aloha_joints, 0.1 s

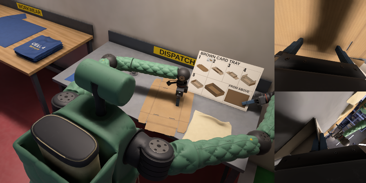R joints 74 42 -71 42 133 -109 -71, 919 -463 47, -33 81 -49, -86 -5 50, 3. L joints 81 22 -86 98 81 -90 1, 745 -77 15, 0 -2 -100, 97 25 0, 110. Torso joints 549. Base. Camera -366 -439 1054, 64 41 -65, 55 -83 2
[1.415, 0.375, -1.506, 1.710, 1.422, -1.575, 0.012, 1.00, 1.295, 0.728, -1.231, 0.727, 2.317, -1.904, -1.231, 0.03, 0.549, 0.000, 0.000, 0.000]

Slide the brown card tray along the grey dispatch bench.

[1.403, 0.383, -1.521, 1.711, 1.406, -1.568, 0.008, 1.00, 1.301, 0.724, -1.236, 0.719, 2.308, -1.916, -1.238, 0.00, 0.548, 0.000, 0.000, 0.001]
